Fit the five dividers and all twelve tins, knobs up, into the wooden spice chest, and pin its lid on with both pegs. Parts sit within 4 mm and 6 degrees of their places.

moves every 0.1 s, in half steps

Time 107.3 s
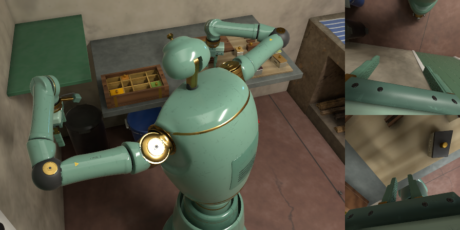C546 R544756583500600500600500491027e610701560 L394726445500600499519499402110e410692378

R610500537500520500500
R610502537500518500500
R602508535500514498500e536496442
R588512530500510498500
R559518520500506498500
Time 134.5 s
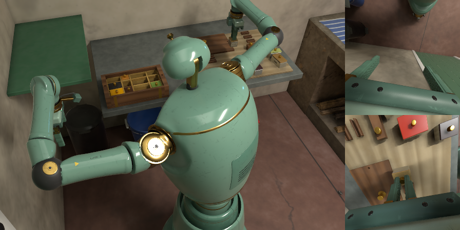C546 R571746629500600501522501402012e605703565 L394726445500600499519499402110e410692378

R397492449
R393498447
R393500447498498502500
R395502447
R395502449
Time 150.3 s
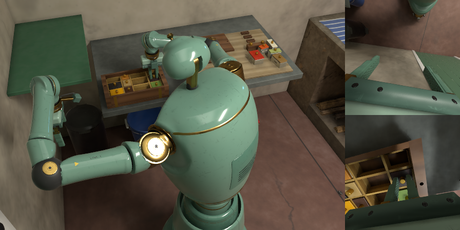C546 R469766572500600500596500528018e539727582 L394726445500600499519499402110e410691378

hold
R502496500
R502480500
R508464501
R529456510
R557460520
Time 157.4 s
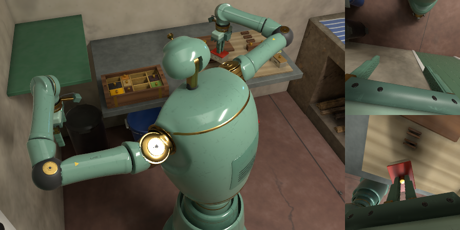C546 R549745596500600501564499577012e611698558 L394726445500600499519499402110e410691378

R395500451498466500500
R395502451498466502500
R397500451498466502500
R397500451500466500500
R395500451500466500500e390558559
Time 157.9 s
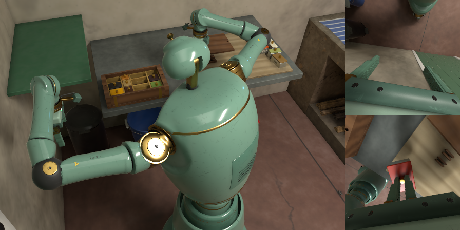C546 R522745583500600500537500593012e591712575 L394726445500600499519499402110e410691378

R395498451500466502500e389532547
R395496451500466502500e389508537
R395498451500466502500e390494529
R395498451500466502500e392484521
R395500451500466500500e391480513
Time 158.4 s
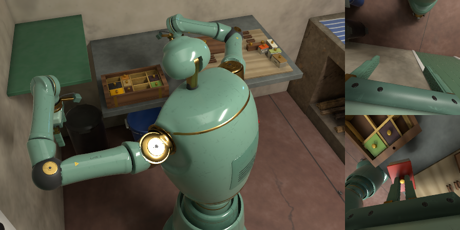C546 R495745571500600500507500600012e562714585 L394726445500600499519499402110e410692378

R397498451498466500500e390486503
R399498451498466502500
R399502451500468502500
R397504453500470502500e395500479
R405508456500478502500e407498476
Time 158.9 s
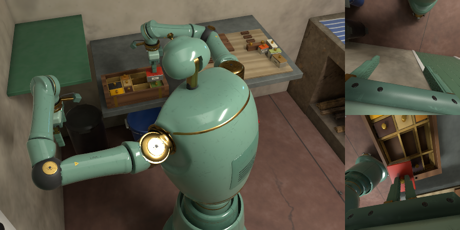C546 R468746558501600500478500597012e533712583 L394726445500600499519499402110e410691378

R418512461500486502500
R446518474
R471520488498498502500
R490514497
R498506500
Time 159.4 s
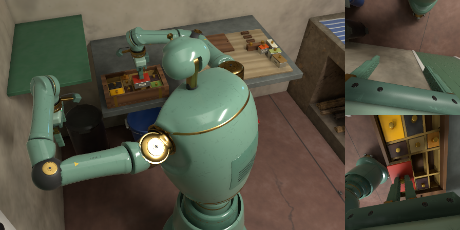C546 R455750552500600500471500596012e520714578 L394726445500600499519499402110e410692378

hold
hold
hold
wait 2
R504498498
hold
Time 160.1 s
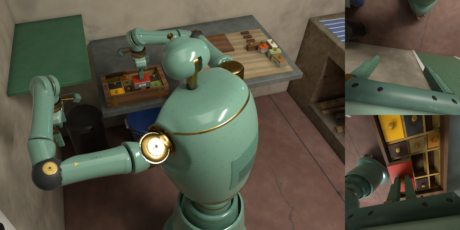C546 R455750552500600500471500596012e520715578 L394726445500600499519499402110e410692378

hold
hold
R502516500
R502534500502498500500
R502540500
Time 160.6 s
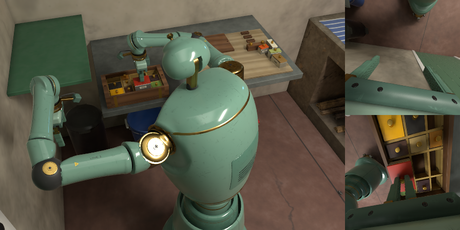C546 R456755553500600500471500596012e521717578 L394726445500600499519499402110e410692378

R502532500
R502528500
R502526500
R500516500
hold
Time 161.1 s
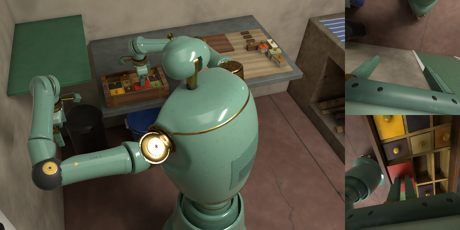C546 R456761553500600500470500596012e522723578 L394726445500600499519499402110e410692378

hold
R502498498
R502500498
R502508500
R500518500
R500522500
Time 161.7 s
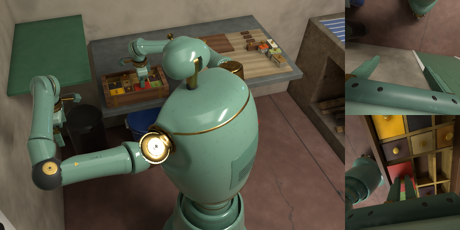C546 R456764553500600500471500596012e522725577 L394726445500600499519499402110e410692378

R500518498
R502510498
R502504500500500500515
R502502500500500500506
hold
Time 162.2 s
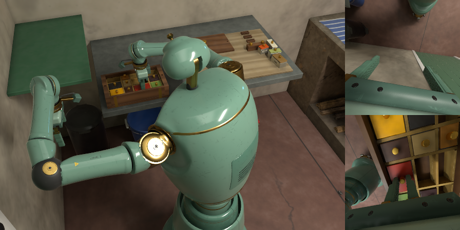C546 R456766553500600500470500596018e522727577 L394726445500600499519499402110e410692378

hold
R500496500
R502480500
R508464503
R535456510500502500500
R567460522500506500500
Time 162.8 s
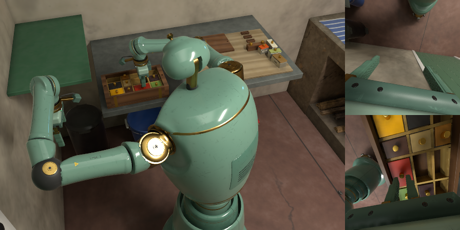C546 R458760553500600500471500596018e524723579 L394726445500600499519499402110e410692378

R594470532500518500500
R606482535500532500509
R612494537500546500500
R614498537498556498500
R614500537498560498500
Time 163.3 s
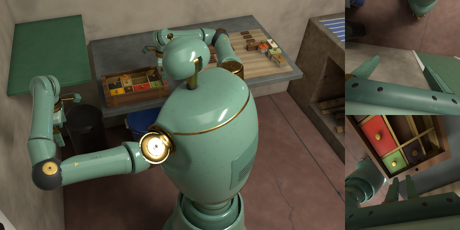C546 R484756562499600501501499600018e552717585 L394726445500600499519499402110e410692378

R614498537500562498500
R614500537500560498500
R616500539500560498500
R614500537500560500500
R612498537500562500500
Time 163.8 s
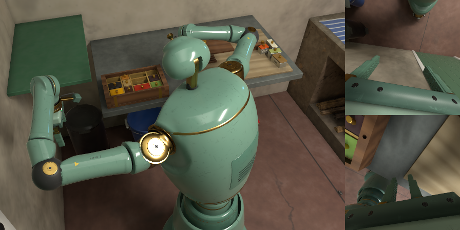C546 R513756572499600501553500585027e585712578 L394726445500600499519499402110e410692378

R614498537498562498500
R614500537498560498500
R612500537500560498500
R612500537500560498500
R614498537500560500500
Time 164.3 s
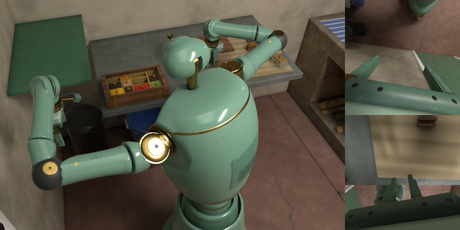C546 R542756582500600500590500544027e611705559 L394726445500600499519499402110e410692378

R614498537500560500500
R612498537502560498500e544486431
R610500537500560498500e536492438
R612500537500560498500e527492446
R612500537500560498500e521490453
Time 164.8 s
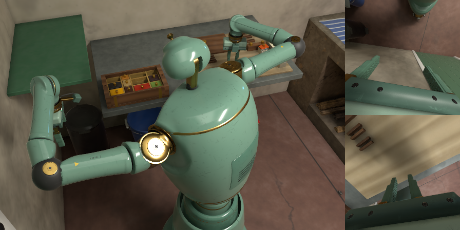C546 R571756592500600500600500491027e623701541 L394726445500600499519499402110e410692378

R610498537502558498500e517490461
R612498537502560498500e512492471
R610498537500558500500e505492484
R610500537500560500500e503494492
R612500539500560498500e498494502
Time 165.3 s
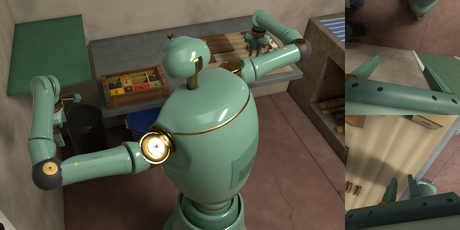C546 R600756602499600499581500441027e625699534 L394726445500600499519499402110e410692378

R610500537500558498500e496496508
R610500537502556498500e493500518
R608502539502552498500e490504525
R600508536500538498500e486512535
R586512530500522498500
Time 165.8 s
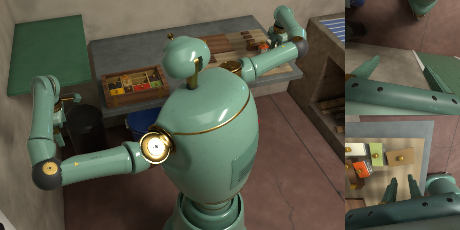C546 R628757611500600499545500411027e623699539 L394726445500600499519499402110e410691378

R557518522502510498500
R531518514
R510512507
R502504502
hold
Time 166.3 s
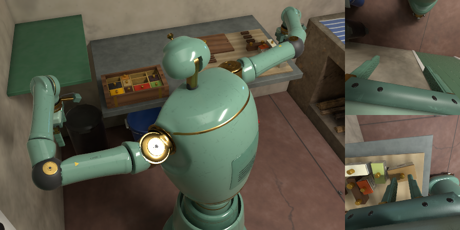C546 R637760615500600500541500409027e622702543 L394726445500600499519499402110e410692378

hold
hold
hold
R498500500
hold
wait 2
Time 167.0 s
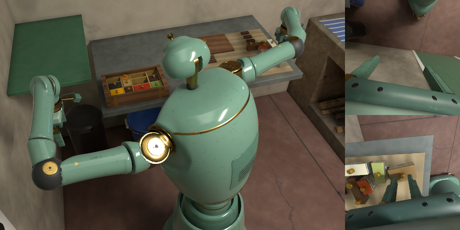C546 R637760615501600500541500409027e622702543 L394726445500600499519499402110e410692378

R500514500
R500528500
R500534500
R500526500
R500514500
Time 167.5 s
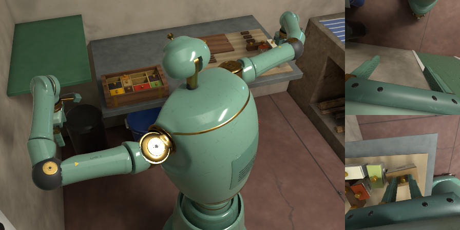C546 R636767615500600500541500409027e622704544 L394726445500600499519499402110e410692378

hold
hold
R500500498500500500473
hold
hold
R500498500
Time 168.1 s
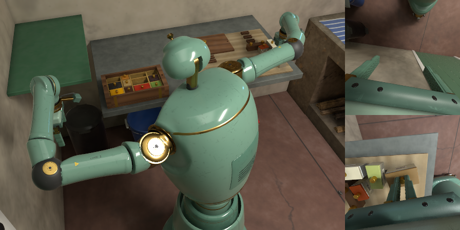C546 R636767615500600500541500409012e622704544 L394726445500600499519499402110e410692378

hold
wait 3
R500478500
R500454500
R494430496
R482414493
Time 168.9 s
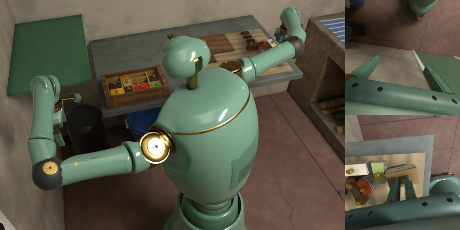C546 R636759615501600500541500409012e622701543 L394726445500600499519499402110e410692378

R453422487500498502500
R421442481498492502500
R399464474498484500500
R392480471500478500500e508484476
R390492471500476502500e505494486
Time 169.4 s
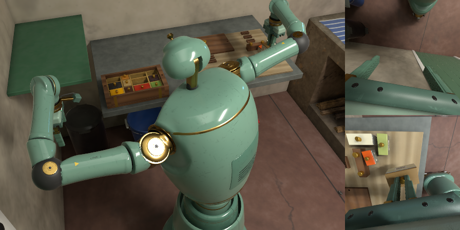C546 R616745609501600500550500413012e623693537 L394726445500600499519499402110e410691378

R386498471498474504500e500496496
R386500471498472502500
R384500471500470502500
R388500471500472502500
R388500471498472502500
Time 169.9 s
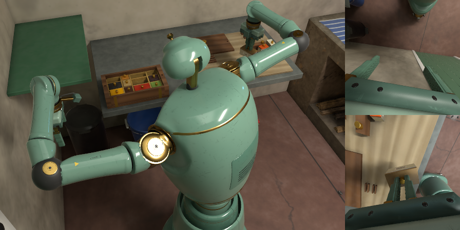C546 R587745602501600501570500428012e622691538 L394726445500600499519499402110e410692378

R386502471498472502500e483506539
R386502471500472502500e479512545
R388500471500472502500e475514551
R386500469498472502500
R388498471498472502500
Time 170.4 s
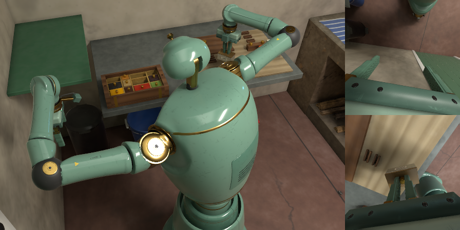C546 R558745594501600500585500448012e615693551 L394726445500600499519499402110e410691378

R390500471500472502500
R388500471500472502500
R386500469500472502500
R388500469500472500500
R390500471500472500500e389598579
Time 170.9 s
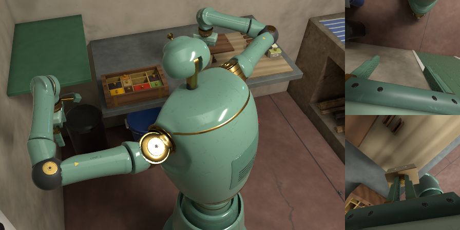C546 R529745587501600500596499471012e598706571 L394726445500600499519499402110e410691378

R387500473500472502500e380578565
R386498471500472502500e379542550
R390498469500474500500e389512537
R390498469500472500500e392494529
R388498471500472502500e392484521
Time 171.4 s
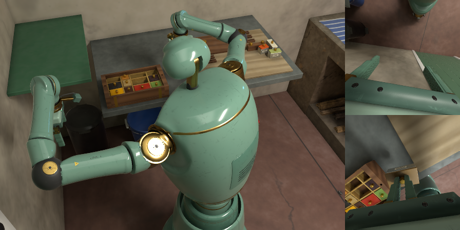C546 R500745579501600500600499496012e567716584 L394726445500600499519499402110e410691378

R390500471500472502500e397480512
R390498471500472502500e396484503
R390500469500474502500e394486495
R390502471500476502500e397492487
R391504473500476502500
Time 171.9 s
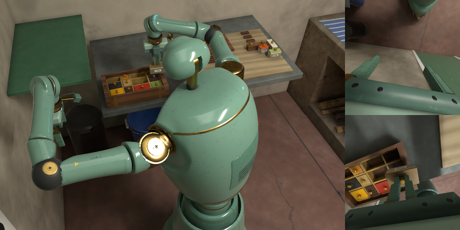C546 R471745572501600500598499520012e538712584 L394726445500600499519499402110e410692378

R399508474500482502500
R413514476500490502500
R443520486
R468522492
R490514499
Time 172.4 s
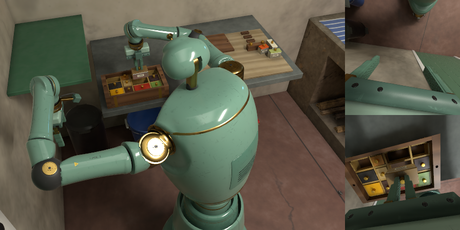C546 R452749567501600500596499529012e520714578 L394726445500600499519499402110e410692378

R500506500500500502500
hold
hold
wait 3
R502498500
hold
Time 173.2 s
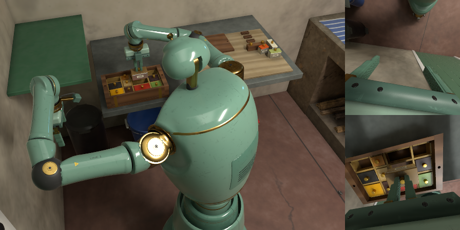C546 R451750567500600500596500529012e520715578 L394726445500600499519499402110e410692378

hold
hold
R500516500
R500532500
R500538500
R500532500
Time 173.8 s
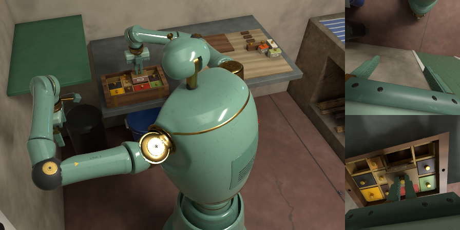C546 R451756567500600500596500529012e520719578 L394726445500600499519499402110e410692378

R502528498
R502524498
R502516500
hold
hold
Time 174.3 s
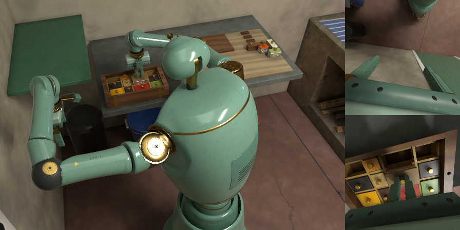C546 R451761567500600500596500529012e521723577 L394726445500600499519499402110e410692378

hold
hold
R500508498
R500518498
R500524500
R502520500
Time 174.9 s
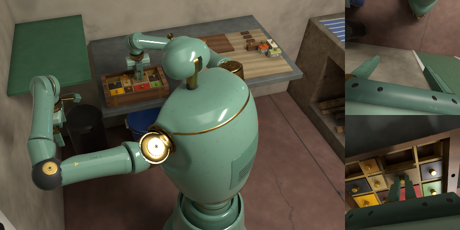C546 R451765567500600500596500529012e521726577 L394726445500600499519499402110e410692378

R502512500
R502504500500500500515
R500500498500500500506
hold
hold
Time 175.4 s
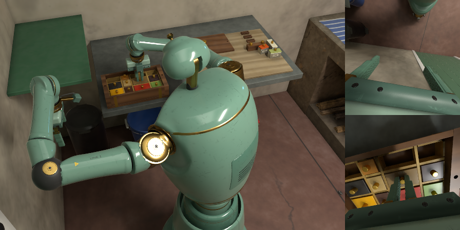C546 R451766567500600500596500529012e521727577 L394726445500600499519499402110e410692378

hold
hold
R502496500
R502486500
R502472500
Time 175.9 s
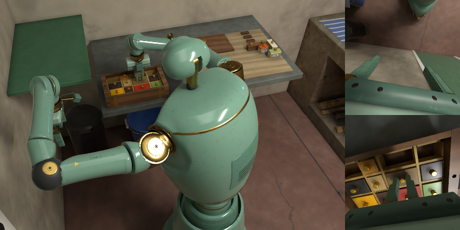C546 R451764567500600500596500529018e521726577 L394726445500600499519499402110e410692378

R500458500
R500454500
R500460498
R502472500
R502484500
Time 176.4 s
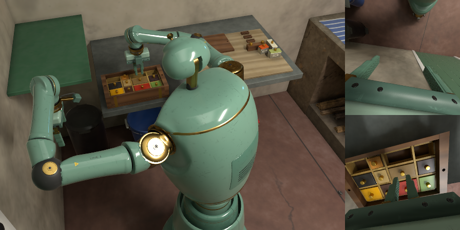C546 R451755567500600500596500529018e521719578 L394726445500600499519499402110e410692378

hold
hold
hold
B501500500
B503497500
B507494500
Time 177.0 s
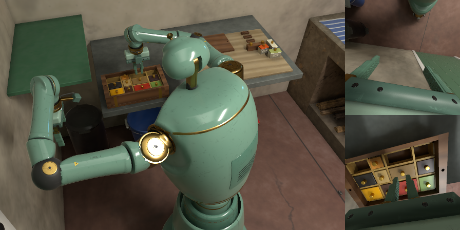C546 R451755567500600500596500529018e520719579 L394726446500600499519499402110e410692378

B511491500
B514488500
B517486500
B519484500
B521483500
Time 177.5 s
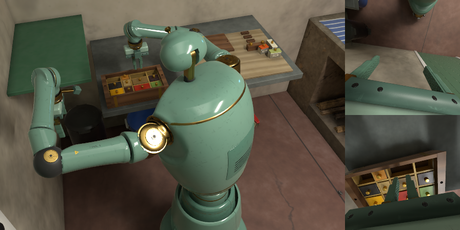C546 R449755578500600500596500529018e518719588 L392726457500600499519499402110e408692388

R500500500 B522482500
B522482499
B521483499
B519484500
B517486500
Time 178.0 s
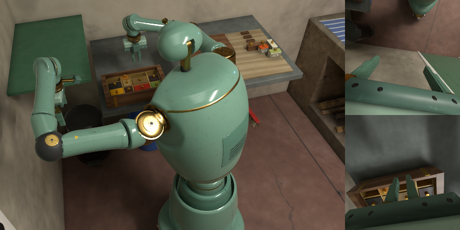C546 R446755592500600500596500529018e516719602 L389726471500600499519499402110e405692402

B514488500
B511491500
B507494500
B503497500
hold
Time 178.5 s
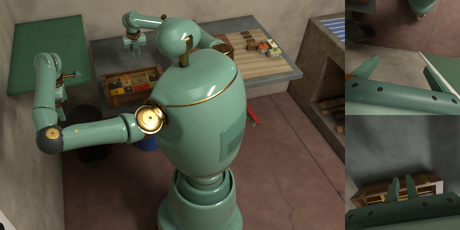C546 R445755597500600500596500529018e514719608 L388726476500600499519499402110e403692408

hold
hold
hold
R520498503
R544498509500502500500
R571500519500508500500
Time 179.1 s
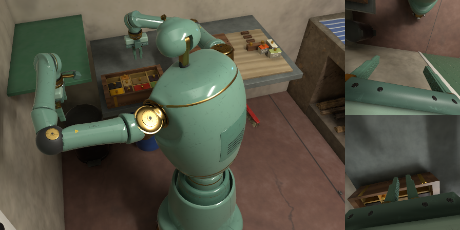C546 R449755598500600500596500528018e518719610 L388726476500600499519499402110e403692408

R593500524500514500509
R607500527500520500500
R611498527500526500500
R613498527498528498500
R611498527498528498500
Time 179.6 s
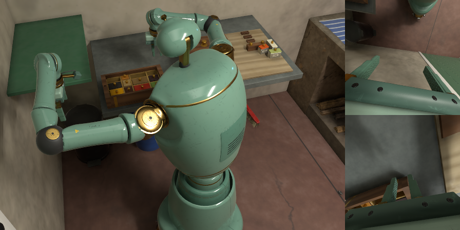C546 R475755605499600500600501510027e545717615 L388726476500600499519499402110e403692408

R611500527500528498500
R613500527500530498500
R615500527498530498500
R613498527498528500500
R613498527500528500500
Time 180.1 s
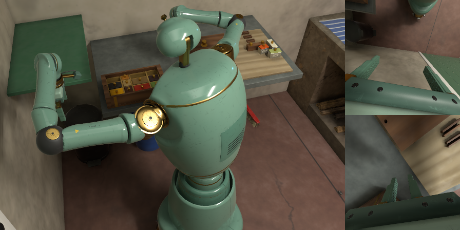C546 R504755612500600500599500484027e575713610 L388726476500600499519499402110e403692408

R612498529500530498500
R612500529500530498500
R611500527500528498500
R611500525500528500500
R611498527500528500500
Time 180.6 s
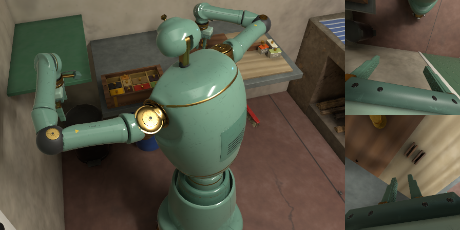C546 R532755619500600500591500459027e600705594 L388726476500600499519499402110e403692408

R611498527500528500500
R611500527500528498500
R611500527500528498500e544490437
R611498527500528498500e536498444
R611498527500528500500
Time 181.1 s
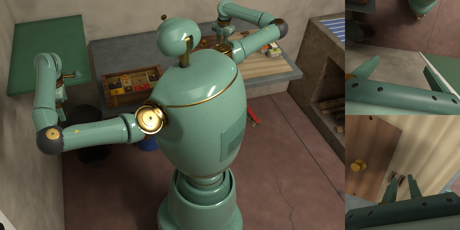C546 R561755627500600500578500438027e614701577 L388726476500600499519499402110e403692408

R611500527500528500500
R611500527500528498500
R609500527500528498500e514502471
R609500527500528500500e511508477
R609500527500528500500e507508484
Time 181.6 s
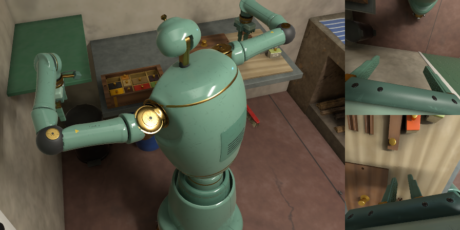C546 R589756634499600499560500420027e618701567 L388726476500600499519499402110e403692408

R609502527500528498500e502506494
R609504527500526498500e500508502
R599508524502518498500
R585512521502510498500
R557518516
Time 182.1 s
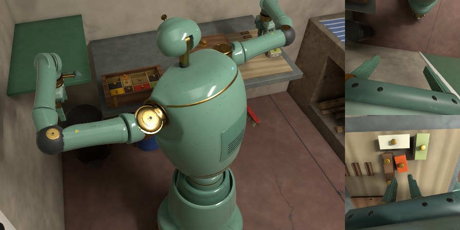C546 R616757640499600499544500410027e618703568 L388726476500600499519499402110e403692408

R529520510
R510514505
hold
hold
hold
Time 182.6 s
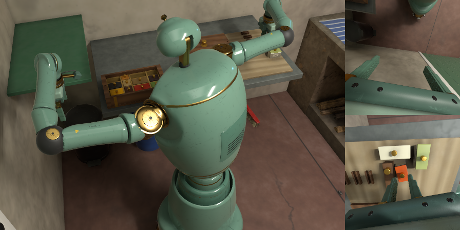C546 R620760641500600500544500410027e618705569 L388726476500600499519499402110e403692408

hold
hold
R502514500
R504530500500502500500
R502534502
R500526500
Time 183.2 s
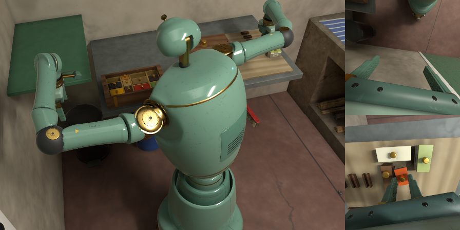C546 R620765642500600500543500410027e618706569 L388726476500600499519499402110e403692408

R500514498
hold
hold
R500500500500500500473
hold
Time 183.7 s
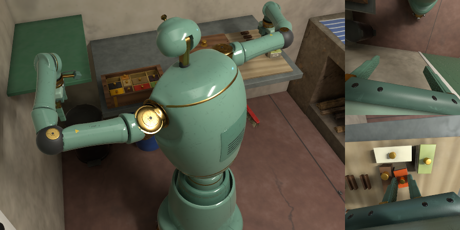C546 R620767642500600500543500410012e618707569 L388726476500600499519499402110e403692408

hold
hold
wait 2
R500478500
R500456500e500490498
R494430496
